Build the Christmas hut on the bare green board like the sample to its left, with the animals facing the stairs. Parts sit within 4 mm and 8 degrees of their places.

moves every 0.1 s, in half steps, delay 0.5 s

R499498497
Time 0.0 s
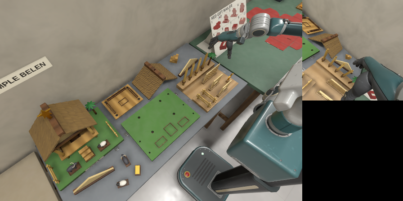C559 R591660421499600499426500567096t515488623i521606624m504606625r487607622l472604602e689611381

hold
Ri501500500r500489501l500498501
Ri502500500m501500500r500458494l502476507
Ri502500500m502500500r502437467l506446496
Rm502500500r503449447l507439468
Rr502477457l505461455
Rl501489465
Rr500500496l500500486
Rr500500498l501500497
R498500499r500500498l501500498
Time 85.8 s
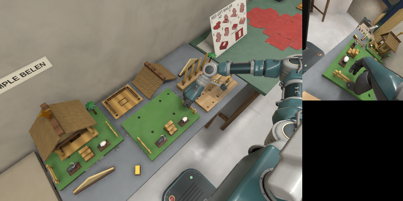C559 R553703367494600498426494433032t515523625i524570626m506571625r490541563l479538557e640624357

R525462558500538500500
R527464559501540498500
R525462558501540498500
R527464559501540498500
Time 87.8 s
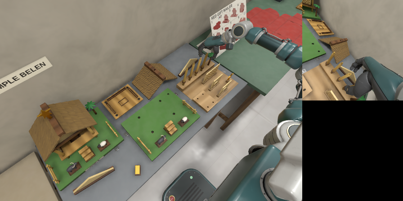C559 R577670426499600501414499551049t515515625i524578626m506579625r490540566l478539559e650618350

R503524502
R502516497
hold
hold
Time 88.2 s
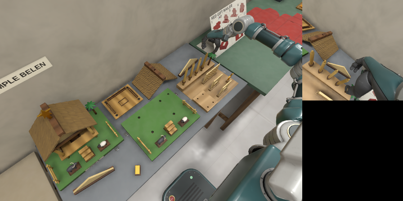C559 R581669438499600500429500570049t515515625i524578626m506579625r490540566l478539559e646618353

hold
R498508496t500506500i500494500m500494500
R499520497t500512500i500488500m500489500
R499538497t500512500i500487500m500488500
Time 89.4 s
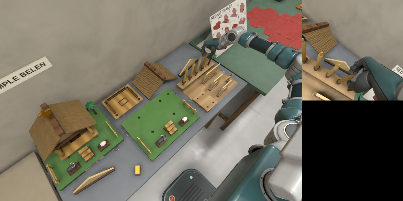C559 R582686440500600500433500574013t515532625i524561626m506560626r490540566l478539559e644621354

Rt501514496i499494498m500494498r500500497l501500497
Rt501513496r500500497l501501497
Rt501511496
Rt501510497i498495499r500500497l500500498
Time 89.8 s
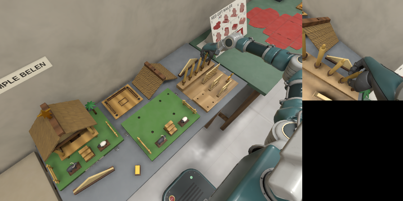C559 R582693440500600500433500574006t515536624i524557625m506557625r490540565l479539559e642623355

Rt501508497i498496498m499495498l500500498
Rt501507498i499496499r500500497l500500498
Ri499497499m500496499l500501498
Rt501508498i499496499r499501498
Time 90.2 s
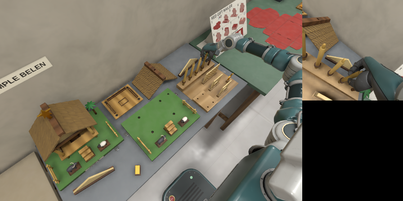C559 R582693440500600500433499574005t515537624i524556625m506557625r490540561l480540555e642623355

Rt501509497l500501499
Rt500508497m500496498l501499502
Rl501499502
hold
Rl501499501
hold
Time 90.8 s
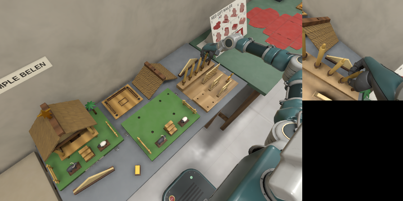C559 R582693440500600500433499574006t515536624i523557625m506557625r490541557l479540552e642623355

Rt501509498l501499501
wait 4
R500488496
R499472494
R498454496
R499444494
R498436487
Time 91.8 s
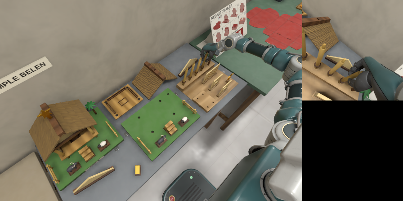C559 R582693440500600500433500574006t515536624i523557625m506557625r490541557l479539554e642623355

R493434474
R482444446
R471460421
R461478403
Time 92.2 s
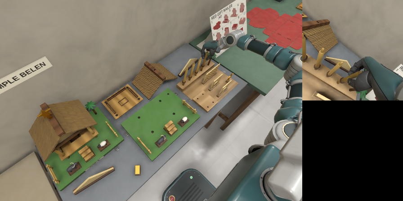C559 R582687440500600500433500574006t515536624i523557625m506557625r490541557l479539554e643622355

R451492397
R440502396
R432506401
R425510409
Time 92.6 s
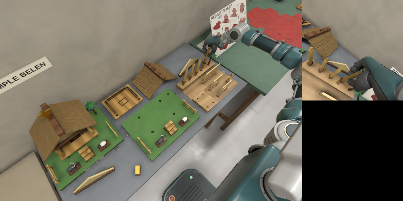C559 R580675433500600500433500574006t515536624i523557625m506557625r490541557l479539554e648619352

R418510416
R411510423
R405510429
R399510439e437508548
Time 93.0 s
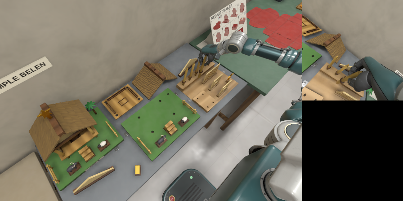C559 R570674412500600501433499574006t515536624i523557625m506557625r490541557l479539554e654618346

R395510449e423506551
R391508460e412512551
R389510466e402518548
R393508476e402512540
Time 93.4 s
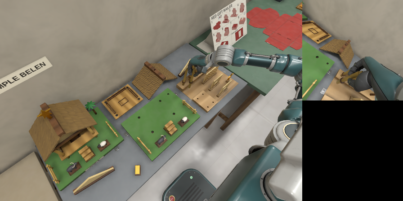C559 R553676395500600500433500574006t515536624i523557625m506557625r490541557l479539554e650619350

R402510479502500501500
R427520485
R452530489
R478534493
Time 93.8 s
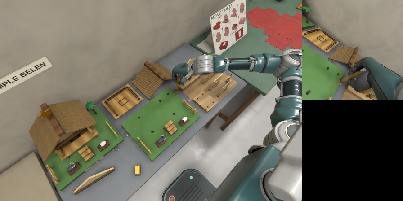C559 R531678385500600500433500574006t515536624i523557625m506557625r490541557l479539554e634622360

R493528496
R499518497
hold
hold
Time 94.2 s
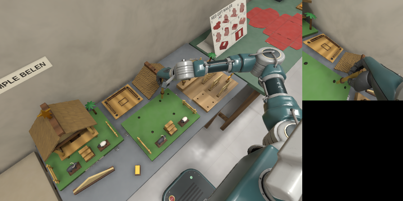C559 R513682381500600500433500574006t515536624i523557625m506557625r490541557l479539554e615625367

hold
hold
R501500494501500503500
R501502494
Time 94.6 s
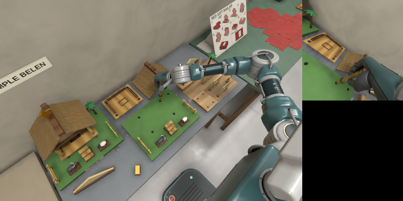C559 R511687381500600500433500574006t515536624i523557625m506557625r490541557l479539554e611628367

R500502496
R499502497
R499506497
R499508497
R499508497
R499508497
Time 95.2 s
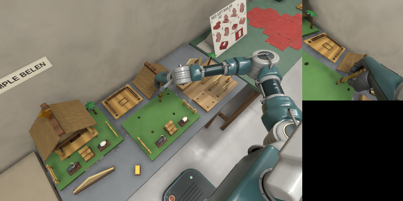C559 R511687381498600500433499574006t515536624i523557625m506557625r490541557l479539554e612628367

R499510497
R499510497
R501510498
R501508498
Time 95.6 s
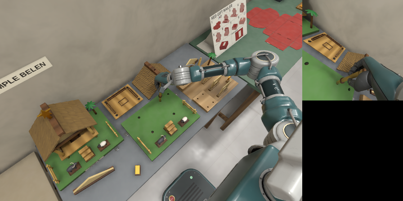C559 R511689381498600500433499574006t515536624i523557625m506557625r490541557l479539554e612629367

R499508497
hold
R500502496
hold
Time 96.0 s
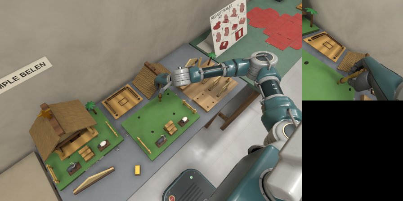C559 R511691381498600500433499574006t515536624i523557625m506557625r490541557l479539554e611630367

hold
hold
R499500497t500504499i499498499m500498499l500500501
R499498497t500499500i500499500m500499500l500500501
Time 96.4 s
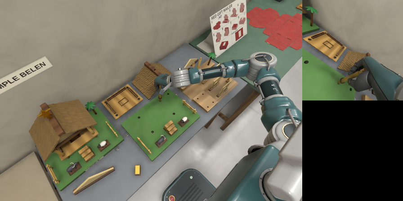C559 R511693381498600500433499574006t515536624i523557625m506557625r490541557l479539554e611631367

Ri500501500m500501500l501500500
Rt500499500i500502500m500502500l501500500
Rt500498500i500503500m500503500
R499496497t500497500i500503500m500503500
R499480497t500492500i500509500m500509500r500500502l500500502
R499460497t500487500i500513500m500514500r500498503
R499428497t500484500i500516500m500517500r500499506l500501504
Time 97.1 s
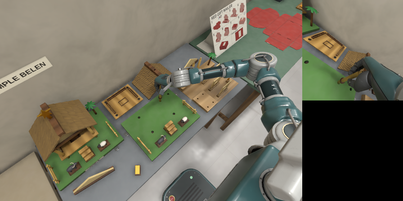C559 R511693381498600500433499574008t515534624i524558626m506557625r490541557l479539554e611631367

R500406496e510460504
R500398496i500506500l500501503e505458503
R504410498r500500502e506464501
R515440509r500500502e515476498
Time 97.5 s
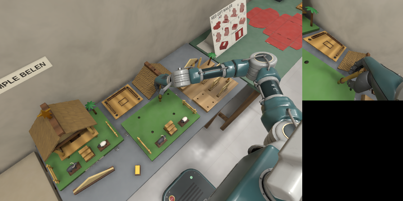C559 R511691381498600500433499574016t515531624i524562626m506562625r490541558l479538554e612630367

R530468521r500500502
R553488540
R574496555
R588502564
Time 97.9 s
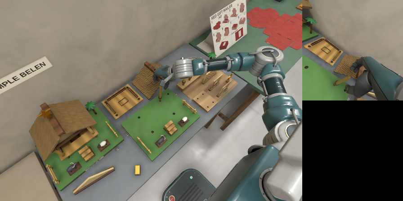C559 R511674381498600501433498574047t515516624i524578626m506578625r490540563l478539558e613623367

R588502567
R586502565
R586500565
R588500567499500497500
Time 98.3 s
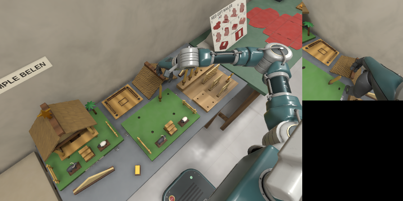C559 R517666386498600501432499574049t515515624i524578626m506579625r490540566l478540559e619620366

R588500567
R588502567
R588500564
R584500562
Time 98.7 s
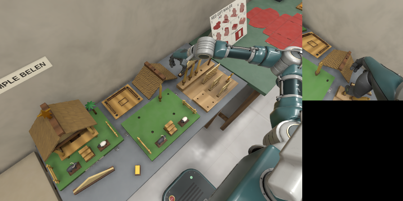C559 R535666400498600500433499574049t515515624i524578626m506579625r490540566l478540559e633620361

R576502556e514494492
R560512544e509494496
R539520529
R520526513
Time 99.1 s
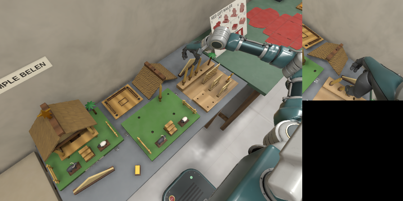C559 R553667415499600500432500574049t515515624i524578626m506579625r490540566l478540559e642619356

R508524503
R502516497
hold
hold
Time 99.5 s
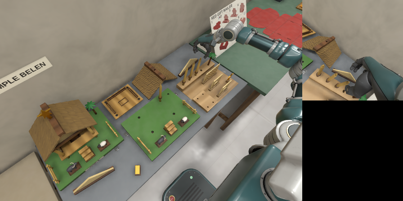C559 R569668428499600500432500574049t515515624i524578626m506579625r490540566l478540559e646618353

hold
R498508496t500506500i500494500m500495500
R498520496t500511500i500488500m500489500
R498538496t500512500i500488500m500488500
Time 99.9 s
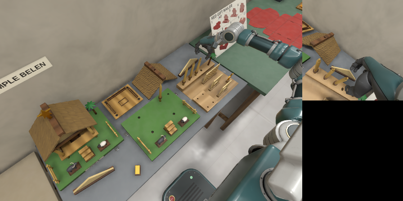C559 R571673430499600500432500574049t515515624i524578626m506579625r490540566l478540559e646619353

R498552496t500511500i500487500m500488500
R499560494t500510500i500493500m500488500
R500558496t500509500i500493500m500495500
R502550497t500503500i500496500m500495500
R499538497t500504500
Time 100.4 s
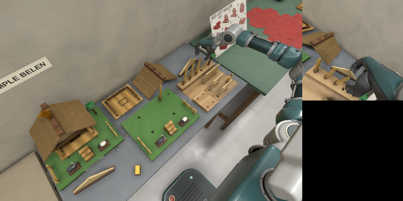C559 R571675430499600500433500574039t515520624i524573626m506574625r490540566l478540559e646619353

R498524496t500504499i500496499m500496499
R498514496t501510497i499494498m500495498r500501498l501500498
R500506496t501512495i499493497m499494497r500500497
Rt501509497i499495498m499495498r500500497l501500497
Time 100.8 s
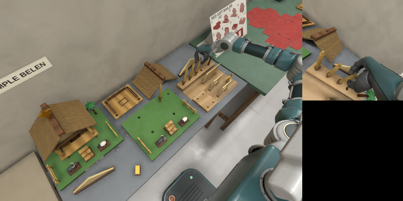C559 R571687430500600500433500574012t515533624i524561626m506560625r490540566l478540559e645621354

Ri499494498r500500497
R499502497t501512497i498493498m500494498r500500497l500500498
Rt501513496r500500497l500500498
Rt501512496r500500497l500501498
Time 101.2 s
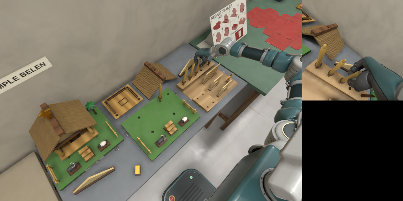C559 R571693430499600500433499574006t515536624i524557626m506557625r490540565l478540559e644623354

Rt501510497i499494498m500496498r500501497l500501498
Rt501507498i499495499m500497499l500501498
Rt501505498i499496498r500501498l500501498
Rt501504499i499497499m500498500r500501499
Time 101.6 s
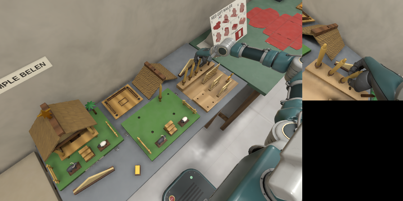C559 R571693430499600500433499574005t515536624i524556625m506556625r490540561l479540556e644623354

Rl501499501
Rr500501500l501499501
Rm500498499l501499501
Rl501499501
hold
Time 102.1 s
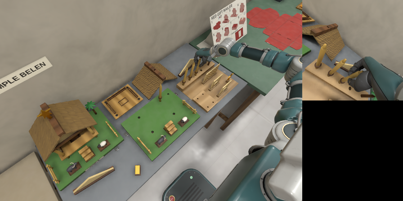C559 R571693430499600500433499574005t515536624i524556626m506556625r490541558l478541552e644623354

Rl501499501
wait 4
R500486496
R500470496
R499454497
R500442496
R499424497
R498408496
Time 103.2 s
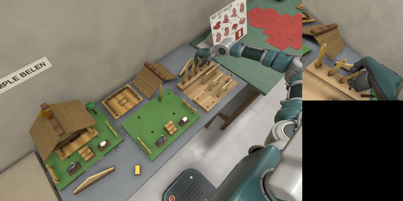C559 R571693430499600500433499574006t515535624i524556625m506556625r490542558l479539554e644623354

R489412495498500499500
R475424491
R446438485e474490519
R419448478e461490528
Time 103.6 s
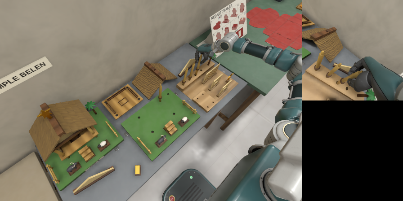C559 R571684430499600500433500574006t515535624i524557626m506556625r490542558l479539554e645621354

R402456472e452492532
R395462468e445494532
R396462463e441494531
R396462459e437492529
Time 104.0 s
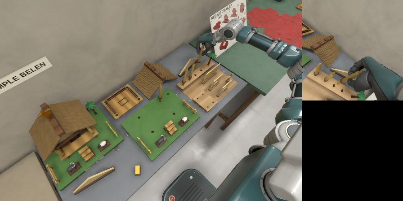C559 R568667429500600500433500574006t515535624i524557626m506556625r490542558l479539554e645619354

R399462454e436488526
R401462450e436484524
R403468444502500501500
R405480436
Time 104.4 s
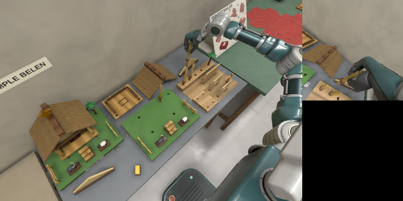C559 R547658423500600499433500574006t515535624i524557626m506556625r490542558l479539554e635617360

R410496430
R413508425
R419524419e440502510
R425534416e444506507
